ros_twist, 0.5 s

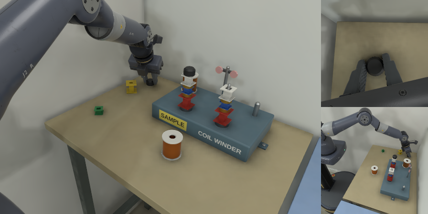R 787 183 19, 44 11 -89, 24 -97 0, 29. Camera 89 -316 451, 71 46 -54, 55 -83 2

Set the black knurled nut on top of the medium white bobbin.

twist: {linear: {x: 0.000, y: -0.021, z: 0.074}, angular: {x: 0.01, y: -0.01, z: -0.01}}
gripper: {position: 0.024}
